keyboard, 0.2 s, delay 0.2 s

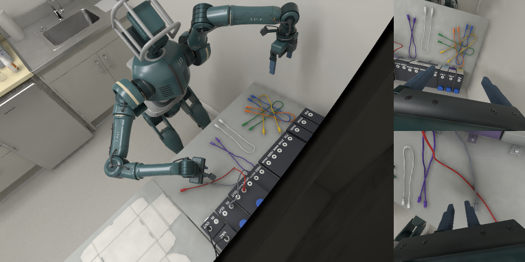R -142 954 393, 19 94 29, -20 33 -92, 25. L 237 667 741, 0 100 0, 72 0 70, 110. Base. Camera 1039, -16 82 54, 98 19 0

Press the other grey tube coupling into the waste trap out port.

R> a10 r10 s6 k4 e1 j7
